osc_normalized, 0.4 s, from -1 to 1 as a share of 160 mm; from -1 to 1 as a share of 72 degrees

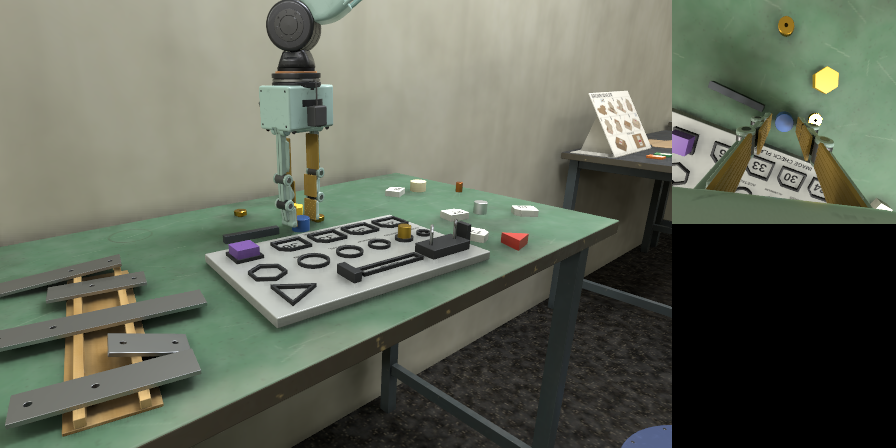R 691 -680 892, -1 0 -100, -98 -20 1, 50. Base. Camera 1178 78 1153, -58 -76 -31, -80 61 0

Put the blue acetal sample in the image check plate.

[0.001, 0.000, -0.034, 0.000, 0.000, 0.000, 0.43, 0.000, 0.000, 0.000]
